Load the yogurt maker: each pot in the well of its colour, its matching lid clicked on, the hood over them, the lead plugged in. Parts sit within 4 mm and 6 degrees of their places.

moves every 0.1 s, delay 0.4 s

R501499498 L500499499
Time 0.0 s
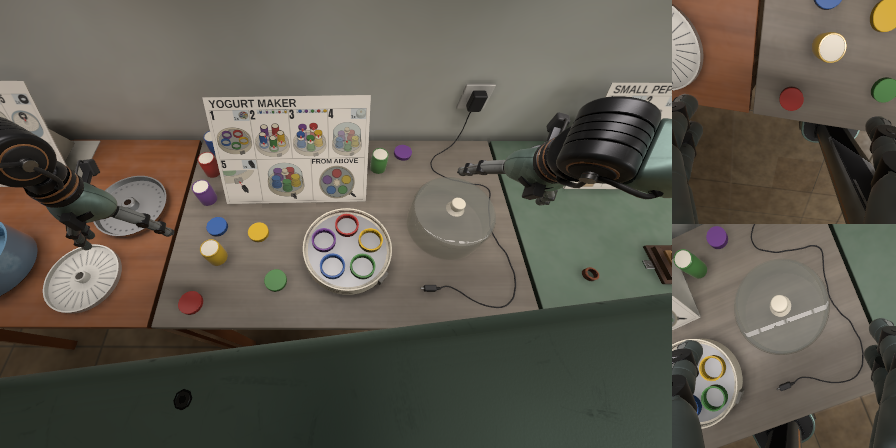C563 R578614331510590542594505467126t500425646i512574647m488574647e637554261 L400630312500600500599500512126t500575645i512426647m488426647e384506269

hold
L502500499501498499500
L505500499502495497500
L509500500502491494500
L512499502503488492500
L515498504504485490500
L518497505505481488500
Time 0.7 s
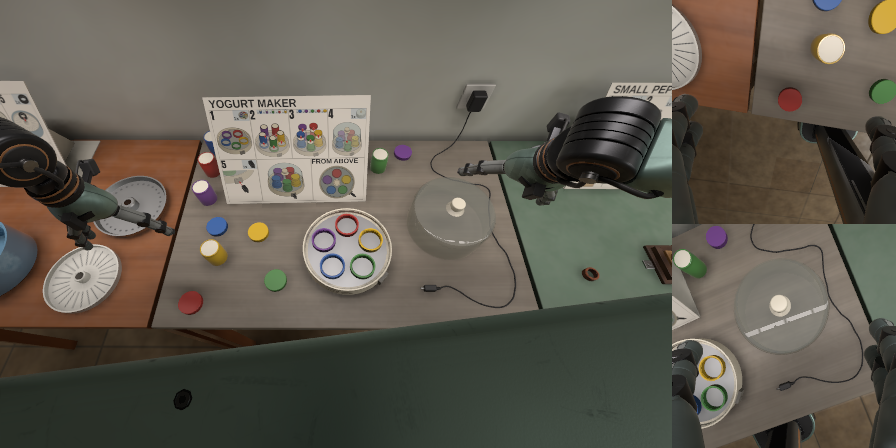C563 R578614331510590542594505467126t500425646i512574647m488574647e637553261 L400630312500600500599500513126t500575645i512426647m488426647e384506269

L520496507505477486500
L523494509505473483500
L523492511505471481500
L523488514505468478500
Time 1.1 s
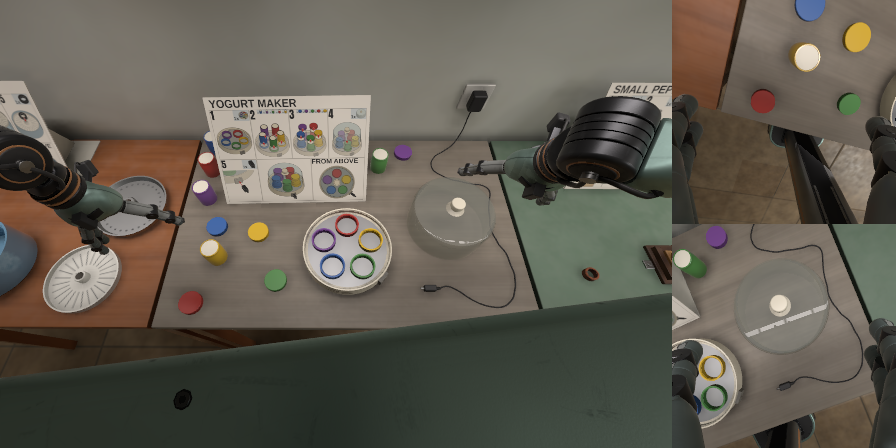C563 R578614331510590542594505467126t500425646i512574647m488574647e637553261 L406629314513599506594486532126t500575645i512426647m488426647e381508266

L522484517504465475500
L520481520503462472500
L515479521502461470500
L511475522501459468500
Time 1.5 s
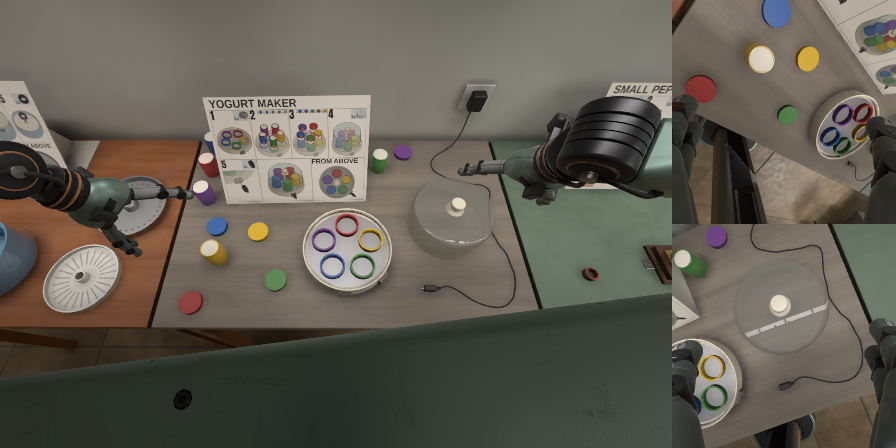C563 R578614331510590542594505467126t500425646i512574647m488574647e637553261 L416627319531592522567462563126t500575645i512426647m488426647e376511261

L505473522499458466500
L499472521498457462500
L493473520497456459500
L486475517496456458500
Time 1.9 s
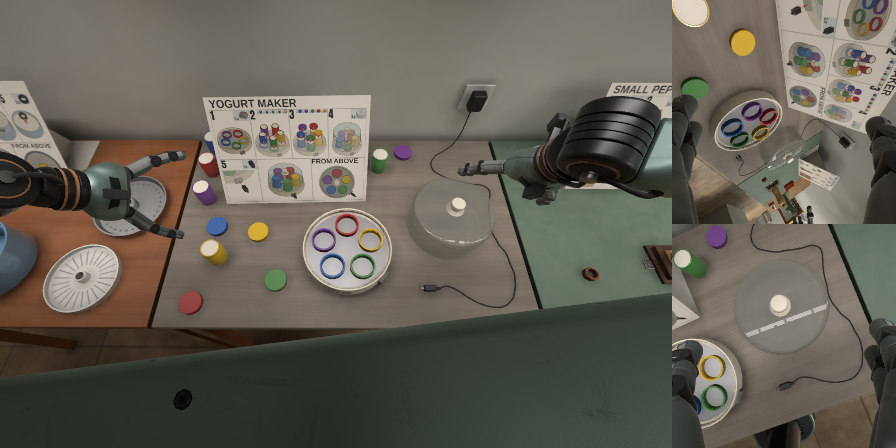C563 R578614331510590542594505467126t500425646i512574647m488574647e637553261 L425618329547574548503444583126t500575645i512426647m488426647e369518253

L480478514496456455500
L476482510495456452500e493535476
L473489504495457452500e496534479
L471494499494457451500e498537479
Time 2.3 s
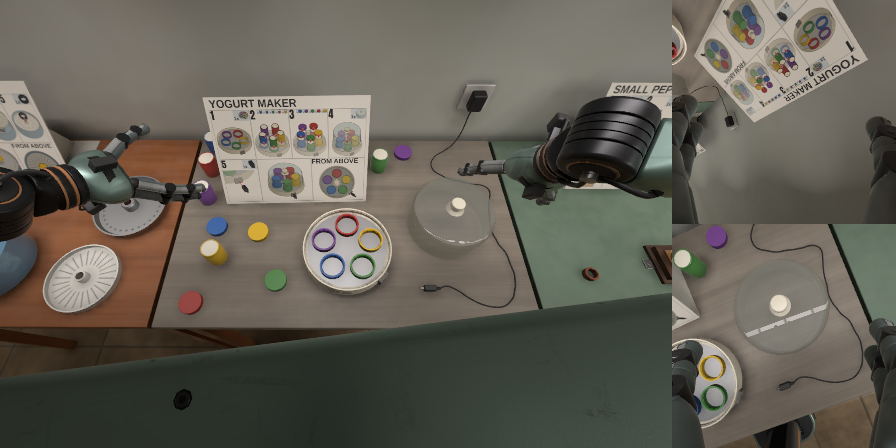C563 R578614331510590542594505467126t500425646i512574647m488574647e637553261 L424608339543554572435463567126t500575645i512426647m488426647e363529243

L472501493494458451500e500540479
Re500504499 L473506489495458450500e503541480
R500499499 L475511485496459451500e505542482
L478513482497459452500
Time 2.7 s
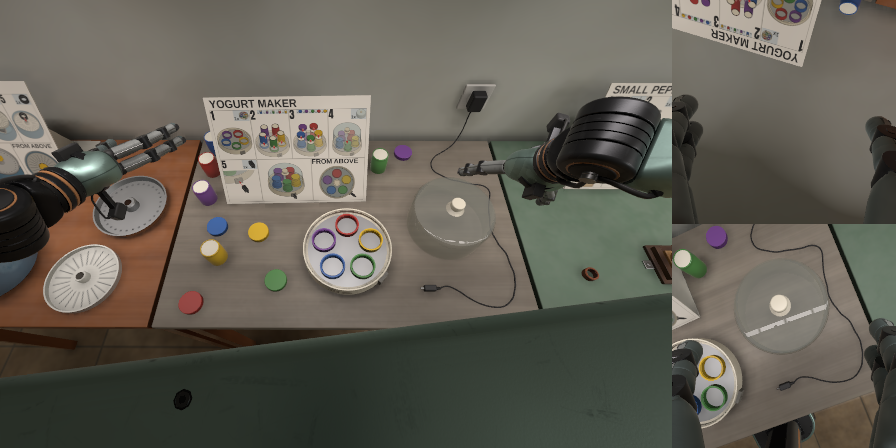C563 R578614331510590542594505467126t500425646i512574647m488574647e637553261 L412600344516537591406535503126t500575645i512426647m488426647e360543233

L482513482498461456500
L485511484499463459500
L488509487500465463500
L491506490500469469500
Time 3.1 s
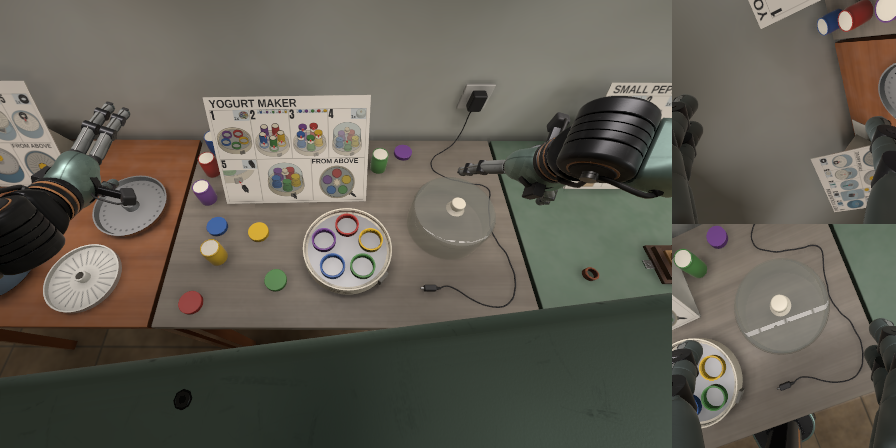C563 R578614331510590542594505467126t500425646i512574647m488574647e637553261 L400604340488543590468584456126t500575645i512426647m488426647e361560225

L494504493501472472500
L497502496502474474500
L500501497502476476500
L504500499501478478500
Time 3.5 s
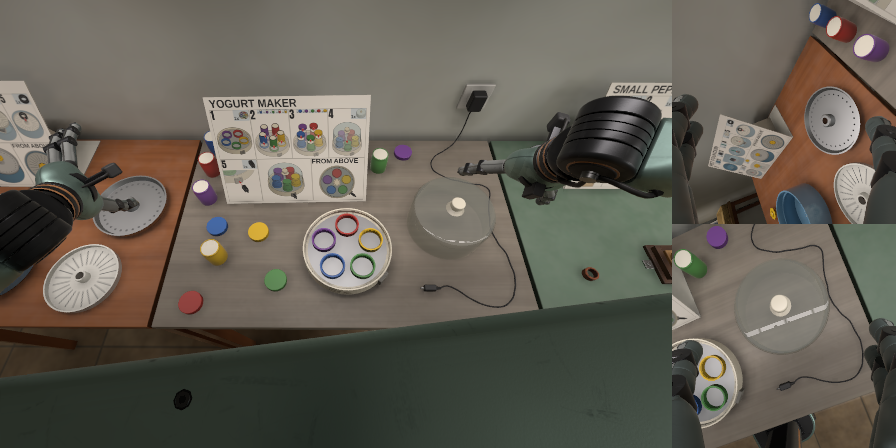C563 R578614331510590542594505467126t500425646i512574647m488574647e637553261 L394609334472556578543580458126t500575645i512426647m488426647e367579221

L507499500501481480500
L510499501500484481500
L512499501500485482500
L514498501499487483500
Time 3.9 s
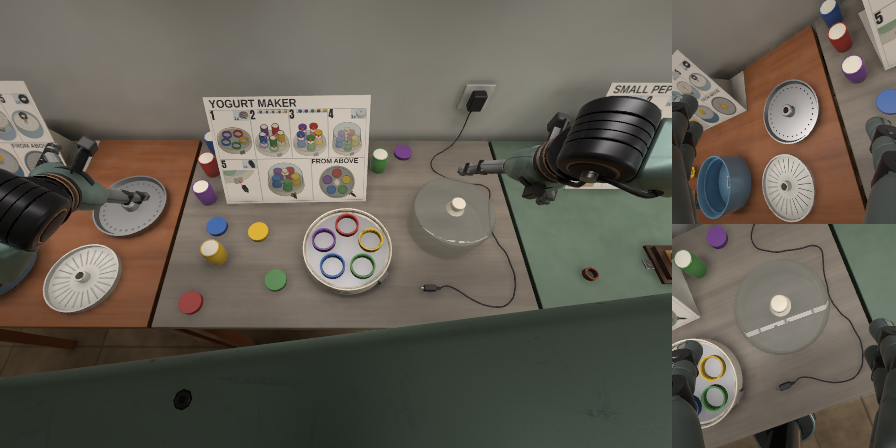C563 R578614331510590542594505467126t500425646i512574647m488574647e637554261 L393611332468567568581556482126t500575645i512426647m488426647e375595225

L516497501499489484500
L516497501499491486500
L515496501499492488500
L514496501498494489500
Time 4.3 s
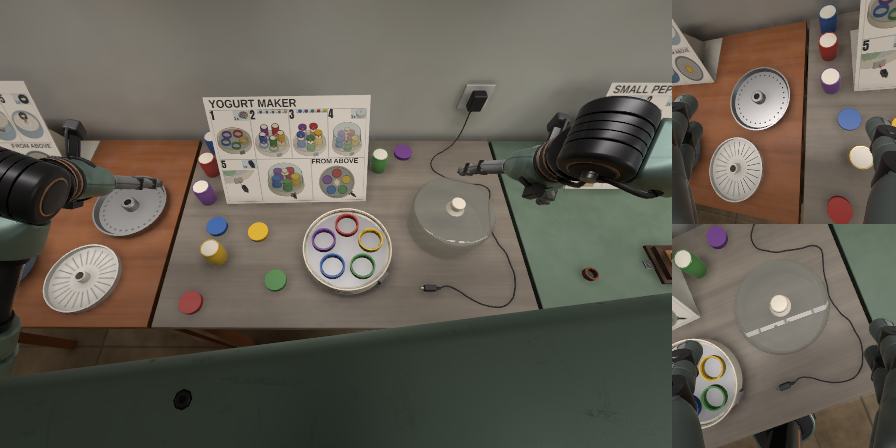C563 R578614331510590542594505467126t500425646i512574647m488574647e637553261 L398611333473575560595531504126t500575645i512426647m488426647e386607234

L513496500498495490500
L511497500499496492500
L508497500499497494500
L506497499499498496500
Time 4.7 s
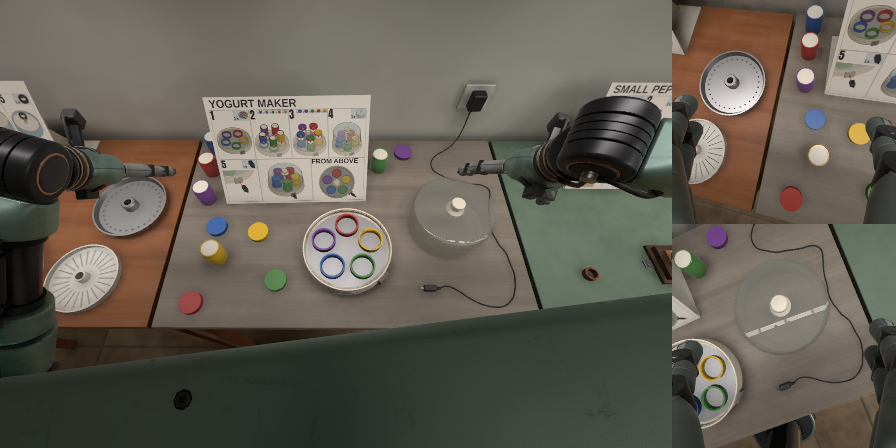C563 R578614331510590542594505467126t500425646i512574647m488574647e637553261 L405610334481581556598512516126t500575645i512426647m488426647e394613243

L504497499500499498500
hold
hold
hold
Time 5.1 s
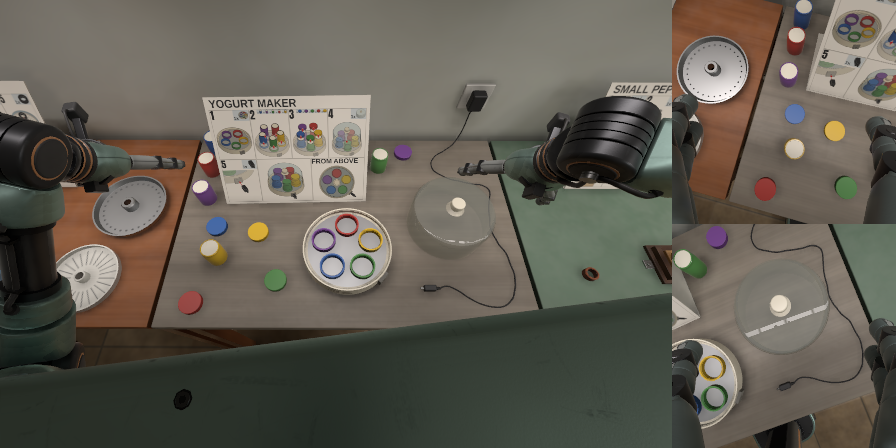C563 R578614331510590542594505467126t500425646i512574647m488574647e637553261 L409609334487584553598501521126t500575645i512426647m488426647e399615249

hold
L499500498
L499499497
hold
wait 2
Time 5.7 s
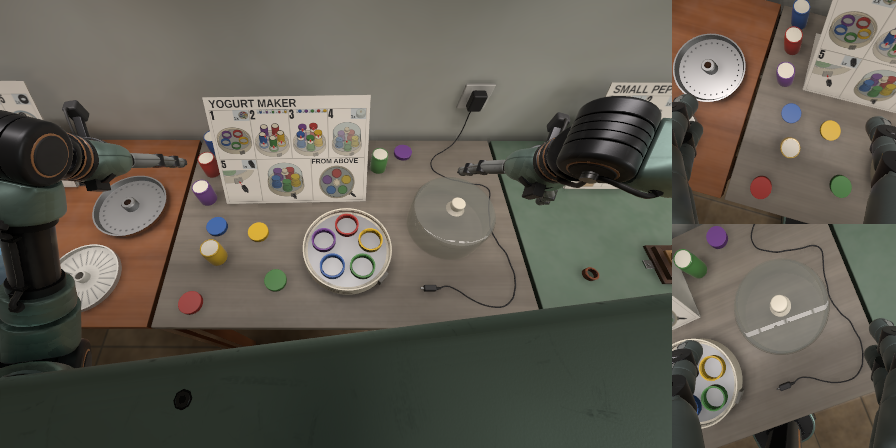C563 R578614331510590542594505467126t500425646i512574647m488574647e637553261 L410608334488584553598500522126t500575645i512426647m488426647e400616250

hold
R499499498
R497500498499501502500
R495501497499502504500e500501499
R492503496498502507500e500498501
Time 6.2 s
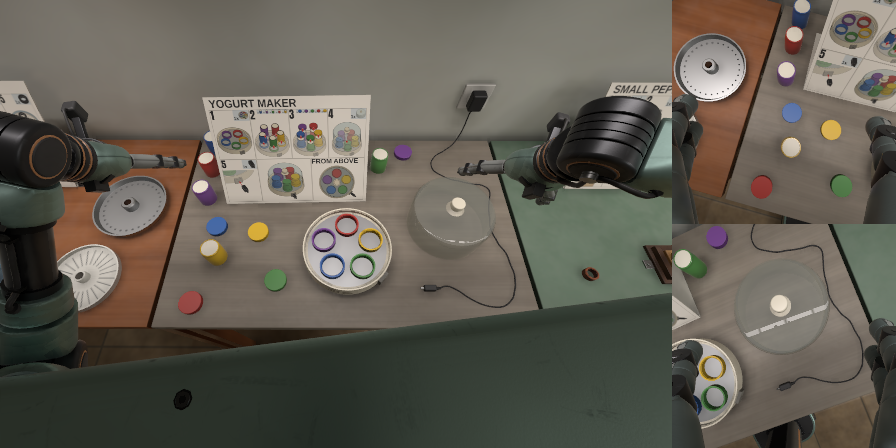C563 R578614331510590542594505467126t500425646i512574647m488574647e637553261 L410608334488584553598500522126t500575645i512426647m488426647e399615250

R488504495497503509500e500502499
R485504495496504511500e499507498
R482504495496505513500e499507498
R479503495495505516500e499509499
